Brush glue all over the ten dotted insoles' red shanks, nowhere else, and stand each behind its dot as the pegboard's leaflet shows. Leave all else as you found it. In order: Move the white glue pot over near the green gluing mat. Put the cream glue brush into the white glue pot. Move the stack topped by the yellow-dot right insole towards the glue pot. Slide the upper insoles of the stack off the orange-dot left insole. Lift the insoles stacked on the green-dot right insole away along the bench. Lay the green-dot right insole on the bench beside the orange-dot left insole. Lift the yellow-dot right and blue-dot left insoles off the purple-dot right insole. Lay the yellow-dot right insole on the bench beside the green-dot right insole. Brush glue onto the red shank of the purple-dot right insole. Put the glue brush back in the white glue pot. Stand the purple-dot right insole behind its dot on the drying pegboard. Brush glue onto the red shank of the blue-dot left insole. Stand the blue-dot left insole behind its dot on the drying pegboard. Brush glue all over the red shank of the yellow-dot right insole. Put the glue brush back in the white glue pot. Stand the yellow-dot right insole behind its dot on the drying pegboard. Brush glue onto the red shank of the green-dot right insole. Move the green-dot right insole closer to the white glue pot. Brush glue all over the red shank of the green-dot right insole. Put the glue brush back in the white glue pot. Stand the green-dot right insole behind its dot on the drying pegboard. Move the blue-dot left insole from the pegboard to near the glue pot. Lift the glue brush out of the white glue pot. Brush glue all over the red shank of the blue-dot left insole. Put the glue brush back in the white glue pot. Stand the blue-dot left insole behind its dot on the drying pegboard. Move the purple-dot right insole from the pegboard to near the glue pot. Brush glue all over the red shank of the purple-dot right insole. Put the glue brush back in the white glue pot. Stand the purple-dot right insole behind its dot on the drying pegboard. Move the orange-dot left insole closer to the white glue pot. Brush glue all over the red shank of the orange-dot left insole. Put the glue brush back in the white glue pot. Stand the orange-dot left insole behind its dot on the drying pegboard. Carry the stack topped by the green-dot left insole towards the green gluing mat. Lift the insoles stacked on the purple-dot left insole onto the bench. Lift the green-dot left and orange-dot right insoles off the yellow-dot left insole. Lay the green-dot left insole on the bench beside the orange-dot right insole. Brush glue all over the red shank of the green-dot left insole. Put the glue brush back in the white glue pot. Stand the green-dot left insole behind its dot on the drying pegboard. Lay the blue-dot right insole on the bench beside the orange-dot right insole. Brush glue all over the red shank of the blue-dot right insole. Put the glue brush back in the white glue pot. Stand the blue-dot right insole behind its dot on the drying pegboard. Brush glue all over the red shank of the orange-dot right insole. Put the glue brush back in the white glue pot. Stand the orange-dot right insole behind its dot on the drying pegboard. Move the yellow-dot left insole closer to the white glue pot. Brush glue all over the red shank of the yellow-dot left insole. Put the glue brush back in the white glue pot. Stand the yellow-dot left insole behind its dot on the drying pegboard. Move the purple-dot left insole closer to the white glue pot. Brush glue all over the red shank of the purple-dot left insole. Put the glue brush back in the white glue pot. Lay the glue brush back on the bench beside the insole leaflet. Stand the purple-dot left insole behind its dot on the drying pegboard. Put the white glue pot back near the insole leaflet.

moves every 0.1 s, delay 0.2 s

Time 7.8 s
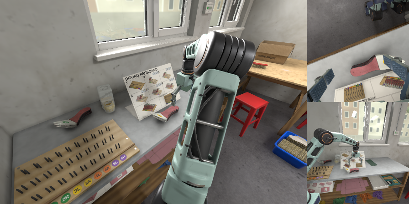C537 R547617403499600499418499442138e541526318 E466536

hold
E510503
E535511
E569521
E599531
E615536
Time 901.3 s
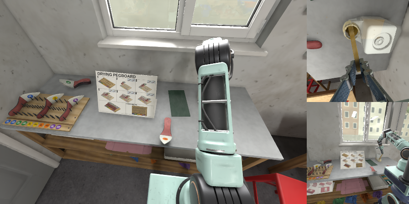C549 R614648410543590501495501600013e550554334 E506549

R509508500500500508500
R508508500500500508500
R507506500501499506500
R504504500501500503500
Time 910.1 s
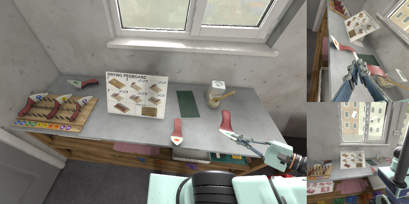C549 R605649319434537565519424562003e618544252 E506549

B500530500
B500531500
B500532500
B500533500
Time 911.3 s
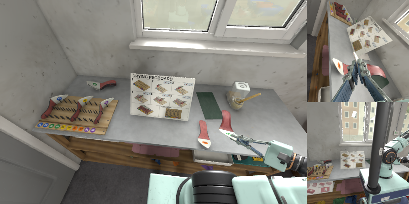C549 R605649319434537565519424562003e618544252 E506549

B500539500
B500540500
B500541500
B500540500
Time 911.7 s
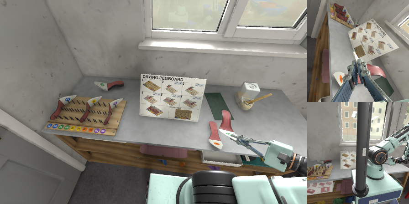C549 R605649319434537565519424562003e618544252 E506549

B500540500
B500540500
B500540500
B500539500
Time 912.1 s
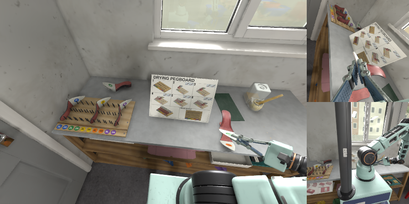C549 R605649319434537565519424562003e618544252 E506549

B500538500
B500538500
B500538500
B500536500
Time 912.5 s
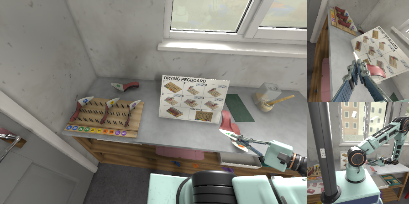C549 R605649319434537565519424562003e618544252 E506549

B500536500
B500534500
B500534500
B501533500
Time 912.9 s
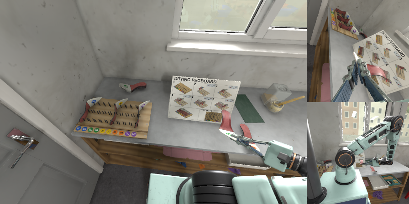C549 R605649319434537565519424562003e618544252 E506549

B501531500
B500530500
B500528500
B500527500
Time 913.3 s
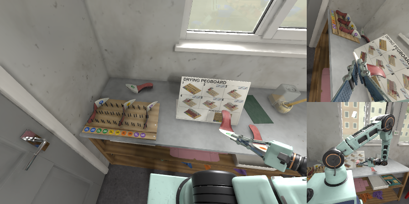C549 R605649319434537565519424562003e616544252 E506549

B500525500
B500524500
B500522500
B500521500
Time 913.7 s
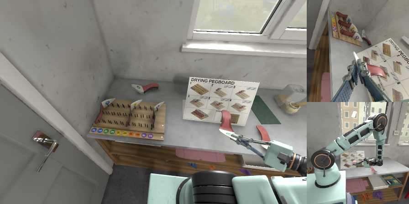C549 R605649319434537565519424562003e617544252 E506549

B500519500
B500517500
B500515500
B500513500
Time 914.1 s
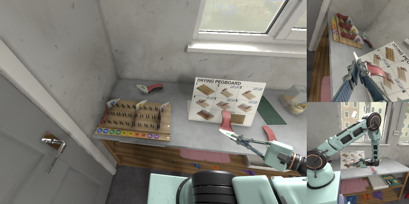C549 R605649319434537565519424562003e618544252 E506549

B500511500
B500509500
B500507500
B500505500
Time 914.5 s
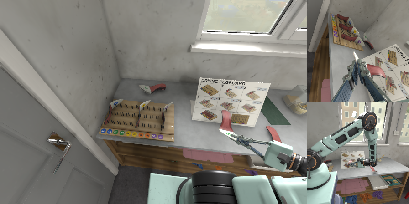C549 R605649319434537565519424562003e618544252 E506549

B500504500
hold
hold
hold
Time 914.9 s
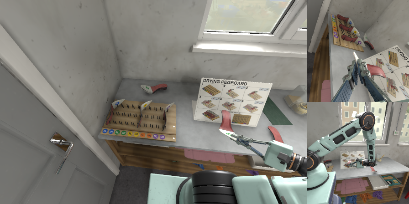C549 R605649319434537565519424562003e618544252 E506549

R496495506502496497500
R490489514504490493500
R483484525507483489500
R478482533510477486500
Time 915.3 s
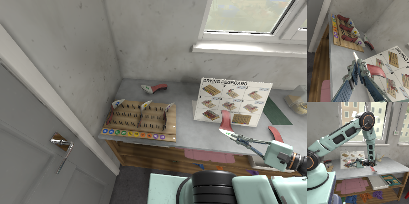C549 R605648320433537565516423561003e617543252 E506549

R475483538512474484500
R474486540513474485500
R473489540514474486500
R471491540515474487500
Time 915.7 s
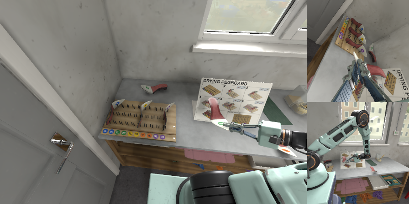C549 R597641330425543550486416552003e613538263 E506549

R469493540516474488500
R467494539516473488500
R465496539516473489500
R463498539516473490500
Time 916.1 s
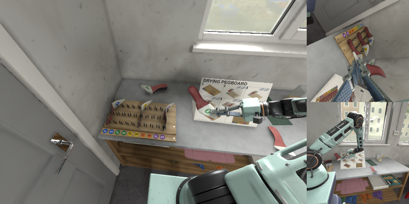C549 R582637350418552525450414515003e610538278 E506549

R461500538517473492500
R459501536517473493500
R456503535517473493500
R454504533517473494500
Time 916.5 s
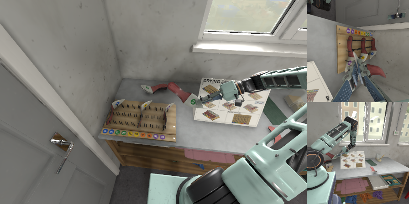C549 R566636366420560504442424470003e605542294 E506549

R451506532518473495500
R450508530518473496500
R448509527517472496500
R446511524517472497500
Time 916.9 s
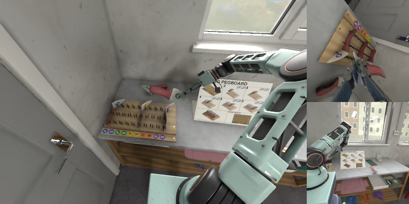C549 R545638381428568487458442430003e596549312 E506549

R444513521517472498500
R442514519517472499500
R440515515516471500500
R440517511516471500500
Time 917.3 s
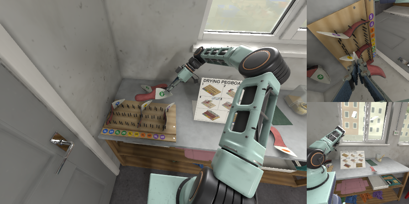C549 R521643391439575476493465407003e580557328 E506549

R439518507516472501500
R439519504516472502500
R442523500515473502500
R447524496513475502500
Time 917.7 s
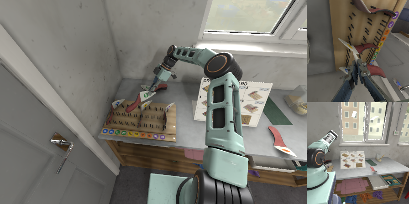C549 R494650395451581470536487408003e560567338 E506549

R461519496510482502500
R476513497506489502500
R491506498
R497502499501499501500
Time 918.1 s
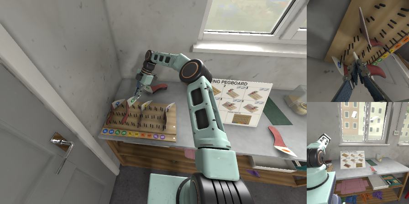C549 R472660394460586469568505427003e542575342 E506549

hold
R501499500
hold
hold
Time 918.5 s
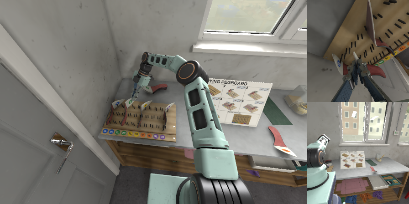C549 R469661393460586470571508430003e541576342 E506549

R503503506499501500500
R506505511498502500500
R507507514498502500500
R506506513499502500500
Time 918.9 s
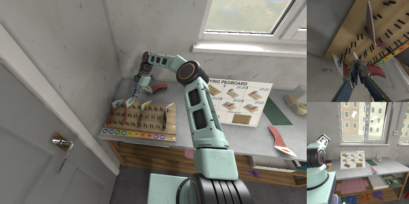C549 R470661395460586469570508429003e540577343 E506549

R503504507
R501502502500501500500
R500505501
R500510501
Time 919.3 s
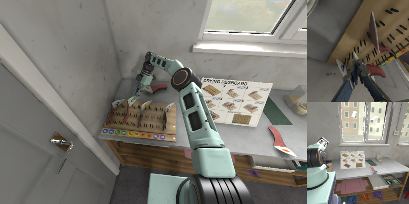C549 R472664399459585468568506427003e537584343 E506549

R500514500
R500515500
R500515500
R500516500
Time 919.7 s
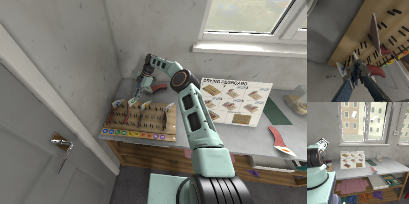C549 R472668399459585469568506427003e536586344 E506549

R500514500
R500511500
R500507500
hold
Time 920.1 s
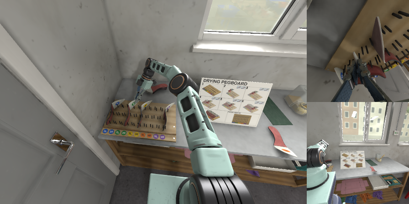C549 R472674399458585469568506427003e535591344 E506549

hold
R500500500500500499510
R500501500500500499507
hold
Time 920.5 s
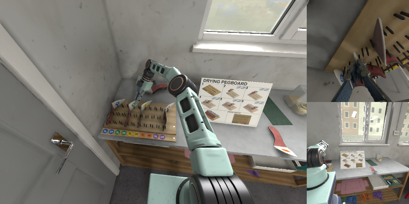C549 R472676400458585469568506427003e535592344 E506549

hold
hold
R500500500
hold
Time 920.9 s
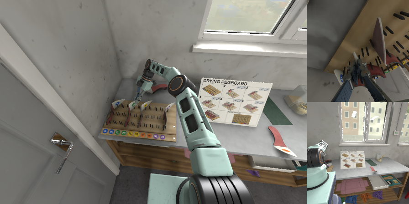C549 R472676400459585468568506427006e534592344 E506549

hold
R500495500
R500488500
R498478501501500500511
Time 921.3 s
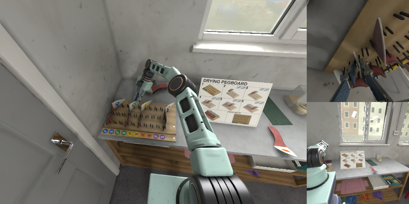C549 R472676399459586469568506427013e534592344 E506549

R494469501501500499500
R480469503504500497500
R459478506508500495500
R445489507510500494500
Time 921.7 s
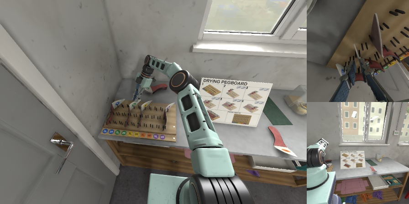C549 R471667400460586470568506427020e535586343 E506549

R444498506511500495500
R454503503509500496500
R470505502506500498500
R483505502504500500500
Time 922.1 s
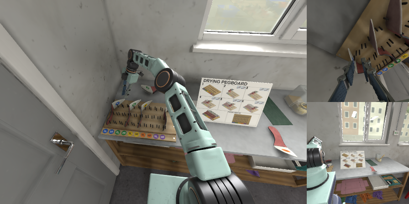C549 R450661402466592482569511428024e519582340 E506549

R494502502
hold
hold
hold
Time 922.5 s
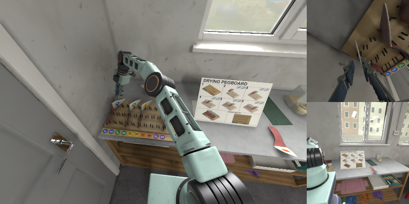C549 R441663402468594488569514429024e511584338 E506549

R500506501500501500497
R500513501
R500518501500500500497
R501520502
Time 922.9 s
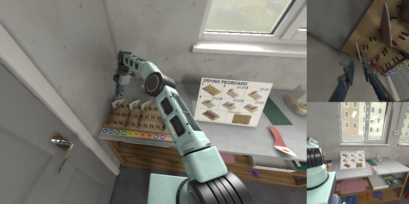C549 R442664402468594488569514429024e511585338 E506549

R501520502
R500519501
R499516500
R500513499
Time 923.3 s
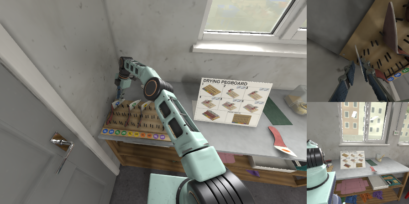C549 R442672403468594488569514429021e510591338 E506549

R500507500
hold
hold
R500500500
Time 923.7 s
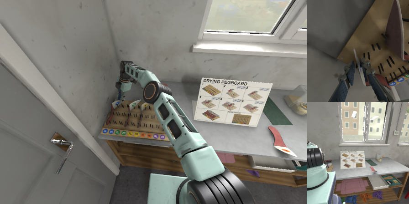C549 R442677403468594488569514429021e509595338 E506549

R500500500500500500479
hold
R500500500
hold
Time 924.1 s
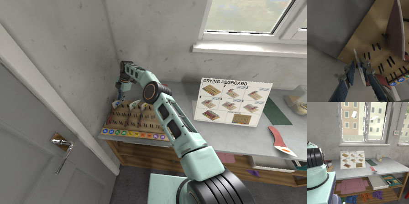C549 R442678403468594488569514429019e509595338 E506549

hold
hold
hold
hold
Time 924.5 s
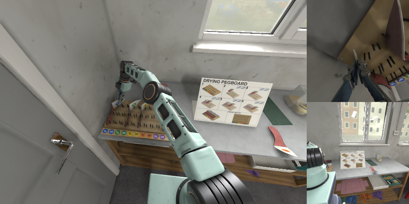C549 R442678403468594488568514428003e509595337 E506549

hold
hold
hold
R499499500
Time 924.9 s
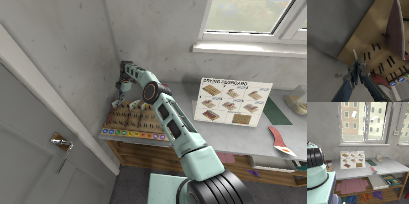C549 R442678403468594488568514428003e509595337 E506549

hold
hold
hold
R500493500
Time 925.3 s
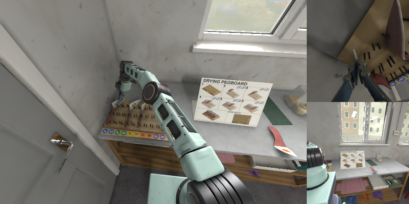C549 R442677403468594488568514428003e508595337 E506549

R500486500
R501480501
R500478500
R501474499499501500500
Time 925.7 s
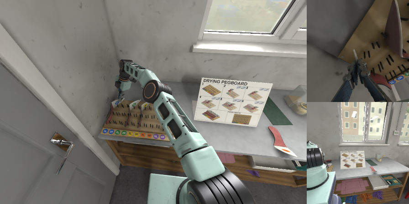C549 R442675403468594488569514429003e509592338 E506549

R504472497499504501500e519473504
R512477493498509502500
R519483488497514504500
R522487485496516504500
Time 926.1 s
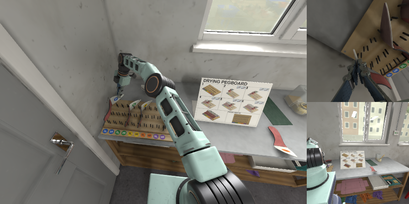C549 R442665403468594488568514428003e513583339 E506549

R525487483494518504500
R532486478492524506500
R539485473490529508500
R542484471489529509500
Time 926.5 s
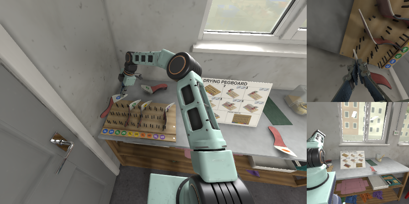C549 R450658397461592492550514414003e533564339 E506549

R542486471487529509500
R541488472486528510500
R541489472486528510500
R541490472485527511500
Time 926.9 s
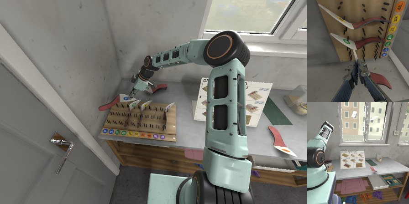C549 R469650385448585500502501400003e557546329 E506549

R541491472484526512500
R541492473483525513500
R541493473482525513500
R541495472482525514500
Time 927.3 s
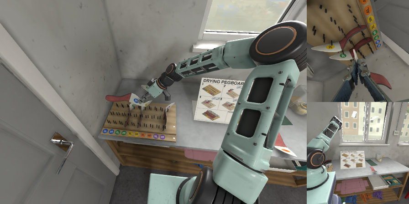C549 R486646374438578507466481408003e579538315 E506549

R541496472482523515500
R540497473481522515500
R540498473480521515500
R540499472479520516500
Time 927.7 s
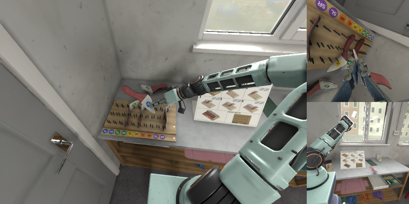C549 R506643361426566515440447440003e600540298 E506549

R542500472479519516500
R541501472479518516500
R541503472478518517500
R541504472477517518500
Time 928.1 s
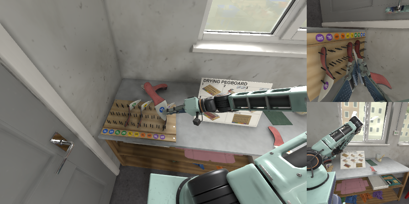C549 R525642349418553521443420481003e614544279 E506549

R541505472477515518500
R541507472477514518500
R541508472477513519500
R540510473477511519500
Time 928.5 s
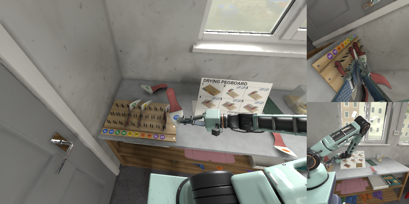C549 R543643337413539528467409524003e619547265 E506549

R537511476479509517500
R526509483485506512500
R516507489490503507500
hold
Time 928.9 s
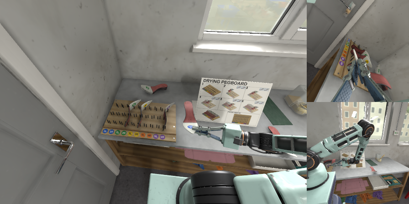C549 R560647326409525534499418557003e623553259 E506549

hold
R500500500500500500500
hold
hold
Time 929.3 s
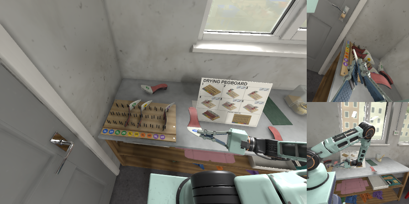C549 R564648324409522534506424564003e624555259 E506549

B500499500
B500497500
B500495500
B500494500
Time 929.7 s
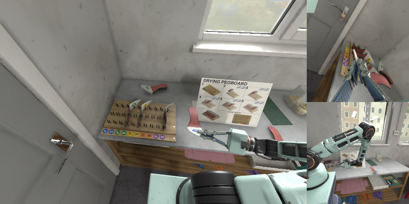C549 R565648324409522535506424564003e625555258 E506549

B500492500
B500491500
B500489500
B500487500
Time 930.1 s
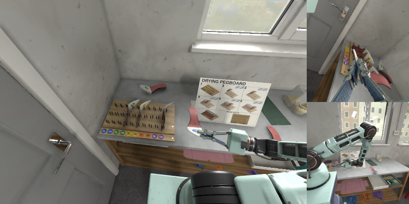C549 R565648324409522535506424564003e625555259 E506549

B500486500
B500484500
B500483500
B501481500
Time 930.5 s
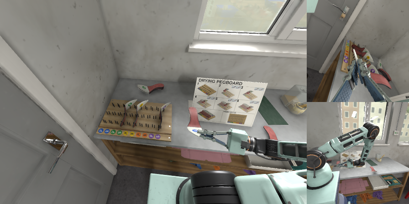C549 R565648324409522535506424564003e624555259 E506549

B501480500
B500478500
B500477500
B500476499
